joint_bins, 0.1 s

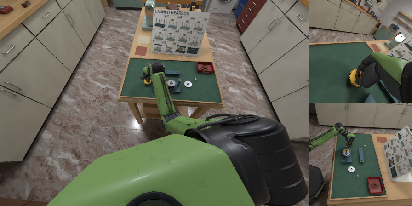R joints 22 -5 95 -80 -8, 591 -110 49, 0 0 -100, 99 14 0, 10, tips 15 34 124, 24 60 125, 6 58 125, -10 41 58. Torso joints 684. Base. Camera 111 -18 639, 43 -13 -89, -29 -96 0

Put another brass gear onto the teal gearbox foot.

133 128 134 117 128 0 128 128 128 128 128 128 128 128 128 128 129 127 128 128 128 128
